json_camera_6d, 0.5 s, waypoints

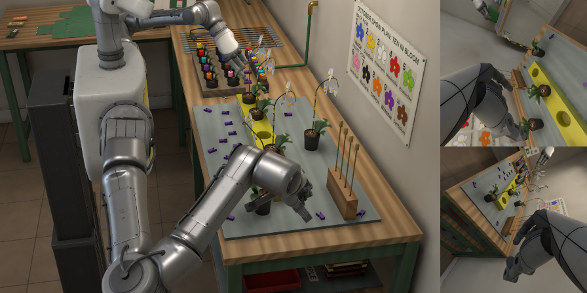R 197 147 1295, 52 69 50, -8 -54 84, 15, tips 16 29 122, 18 72 123, 7 47 81, -11 43 72. L 70 -259 1923, 50 65 58, -26 -52 81, 55, tips 11 -2 134, 16 -100 135, 7 -47 80, -11 -44 71. Base. Camera 1163, -2 -84 -54
{"right": {"position": [0.197, 0.147, 1.295], "rotation": [-0.853, 0.473, 0.222, -0.083, -0.542, 0.836], "gripper": 0.015, "thumb": [0.016, 0.029, 0.122], "index": [0.018, 0.072, 0.123], "middle": [0.007, 0.047, 0.081], "ring": [-0.011, 0.043, 0.072]}, "left": {"position": [0.070, -0.259, 1.923], "rotation": [-0.827, 0.555, 0.095, -0.259, -0.524, 0.812], "gripper": 0.055, "thumb": [0.011, -0.002, 0.134], "index": [0.016, -0.100, 0.135], "middle": [0.007, -0.047, 0.080], "ring": [-0.011, -0.044, 0.071]}, "base": [0.000, 0.000, 0.000]}

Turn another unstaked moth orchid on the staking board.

{"right": {"position": [0.197, 0.145, 1.296], "rotation": [-0.853, 0.473, 0.221, -0.083, -0.540, 0.838], "gripper": 0.015, "thumb": [0.016, 0.029, 0.122], "index": [0.017, 0.073, 0.124], "middle": [0.007, 0.047, 0.081], "ring": [-0.011, 0.043, 0.072]}, "left": {"position": [0.071, -0.259, 1.926], "rotation": [-0.827, 0.554, 0.093, -0.258, -0.522, 0.813], "gripper": 0.055, "thumb": [0.011, -0.003, 0.134], "index": [0.016, -0.100, 0.135], "middle": [0.007, -0.047, 0.080], "ring": [-0.011, -0.044, 0.072]}, "base": [0.004, 0.053, 0.197]}
